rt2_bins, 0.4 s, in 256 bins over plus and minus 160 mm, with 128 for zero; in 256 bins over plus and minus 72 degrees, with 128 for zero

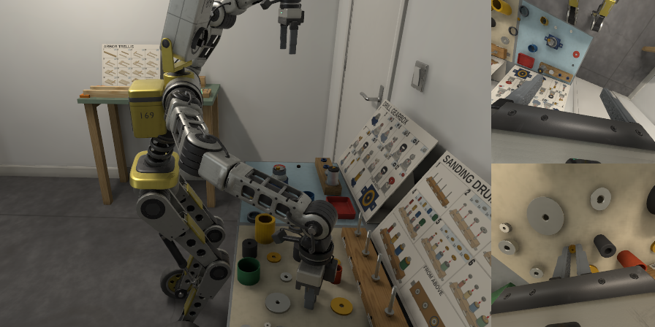R 309 -696 13, 1 0 -100, 51 86 0, 12. L 401 -47 452, 0 0 -100, 0 100 0, 110. Base. Camera 83 -1243 613, 13 89 -43, 99 -15 0

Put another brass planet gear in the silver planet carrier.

0 128 129 157 128 128 128 255 128 128 128 128 128 128 0 128 128 128
